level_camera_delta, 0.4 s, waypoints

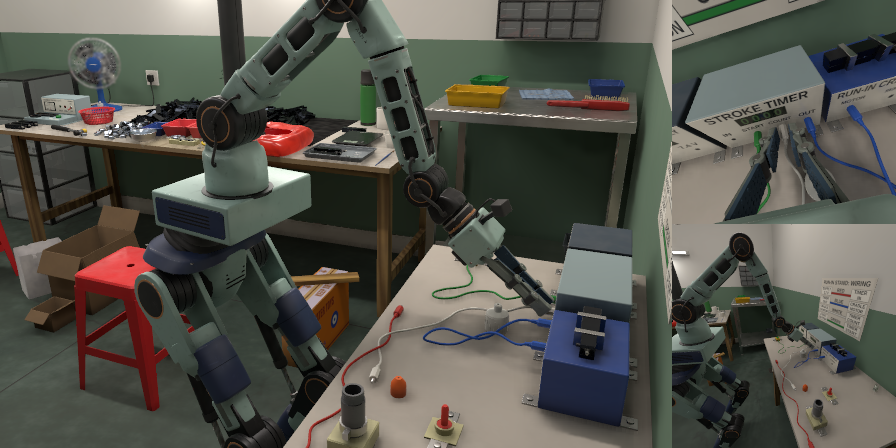R 343 524 959, 68 66 -32, -42 0 -91, 19. Camera 1359, -1 36 93, 100 2 0

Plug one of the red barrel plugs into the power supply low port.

R494488503500498500505
